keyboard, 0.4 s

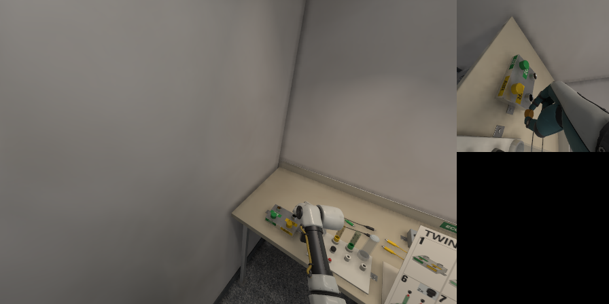R 336 640 504, 39 89 23, -53 1 85, 6, tips 15 32 124, 15 61 125, 7 45 63, -10 42 56, -22 42 51. Base. Camera 719, 0 49 87, 100 0 0

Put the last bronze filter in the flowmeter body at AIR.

> a15 f9 w49 x6
